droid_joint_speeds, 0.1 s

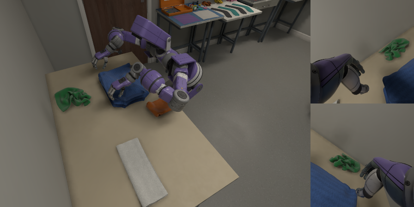R joints 133 57 -74 131 53 -87 71, 548 -163 932, 31 -1 -95, 95 0 31, 36, tips 14 22 124, 21 72 125, 4 73 125, -13 73 122. L joints 134 59 -75 131 53 -84 70, 550 167 933, 31 -1 -95, -95 1 -31, 36, tips 15 -21 125, 21 -73 126, 4 -73 126, -13 -73 122. Torso joints 221. Base. Camera 731 961 1697, -34 -59 -73, -87 49 2

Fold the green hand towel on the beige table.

[0.00, 0.02, 0.01, 0.01, 0.01, 0.01, 0.00, 0.62, 0.000, 0.000, 0.000, 0.000, 0.000, 0.000, 0.000, 0.000, 0.000, 0.000, 0.000, 0.000, 0.01, -0.01, 0.00, 0.01, 0.00, -0.02, 0.01, 0.62, 0.000, 0.000, 0.000, 0.000, 0.000, 0.000, 0.000, 0.000, 0.000, 0.000, 0.000, 0.000, 0.000, 0.004, -0.084, 0.00]
